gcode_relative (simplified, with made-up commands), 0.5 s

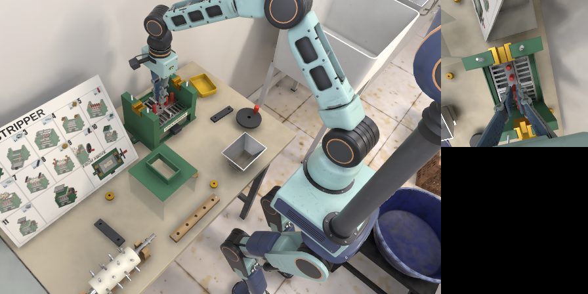R 598 111 893, 0 1 -100, 100 0 0, 11. Base. Camera -7 683 1749, 31 -52 -80, -75 -64 13

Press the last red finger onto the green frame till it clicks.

G91 G1 X-0.2 Y0.5 Z-12.5 A0.0 B0.0 C0.0 S0.0
